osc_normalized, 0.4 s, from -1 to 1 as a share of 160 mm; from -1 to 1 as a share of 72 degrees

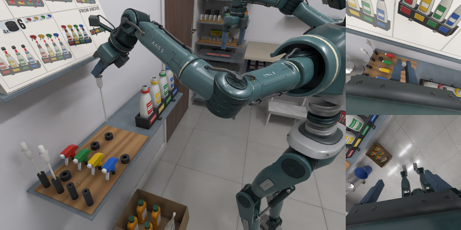R 411 69 355, 0 0 -100, 0 -100 0, 110. L 454 686 362, 57 41 -71, 57 -82 -2, 12. Base. Camera -171 878 611, 65 -51 -56, -62 -79 1

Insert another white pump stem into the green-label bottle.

[0.000, 0.000, 0.000, 0.000, 0.000, 0.000, -1.00, 0.276, -0.492, 0.156, 0.001, 0.001, -0.073, 0.87, 0.000, 0.000, 0.000]
